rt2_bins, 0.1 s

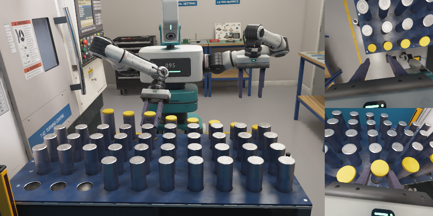R 430 -85 77, 68 -17 -71, -25 -97 0, 50. L 387 349 192, 0 0 -100, 0 -100 0, 70. Camera 1624 85 579, -94 -9 -34, -8 100 -4

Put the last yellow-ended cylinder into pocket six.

0 128 128 125 128 128 128 184 128 128 128 128 128 128 116
